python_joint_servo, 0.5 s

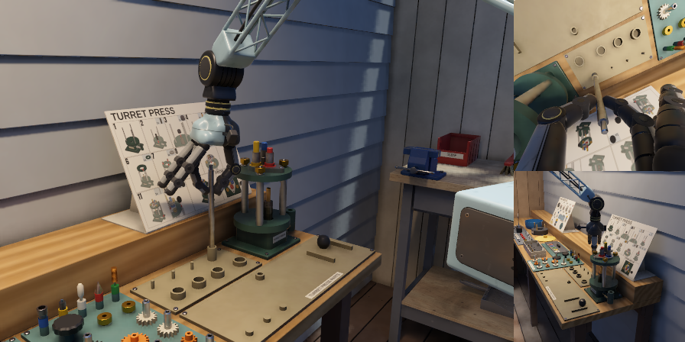R joints -14 55 -3 73 10 50 -81, 866 194 192, 1 9 -100, 6 99 9, 7, tips 0 -16 175, 30 109 169, 0 14 177, -30 112 168. Torso joints 702. Camera -99 604 488, 85 -47 -24, -48 -88 2
arm.servo_j([-0.238, 0.965, -0.055, 1.282, 0.174, 0.876, -1.412])
arm.gripper.move(0.007)
arm.move_thumb(0.000, -0.016, 0.175)
arm.move_index(0.030, 0.109, 0.169)
arm.move_middle(0.000, 0.014, 0.177)
arm.move_ring(-0.030, 0.112, 0.168)
torso.move(0.702)

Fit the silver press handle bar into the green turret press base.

arm.servo_j([-0.244, 0.831, -0.077, 1.251, 0.178, 1.041, -1.388])
arm.gripper.move(0.000)
arm.move_thumb(0.000, 0.005, 0.165)
arm.move_index(0.030, 0.102, 0.173)
arm.move_middle(0.000, -0.018, 0.160)
arm.move_ring(-0.030, 0.102, 0.173)
torso.move(0.701)
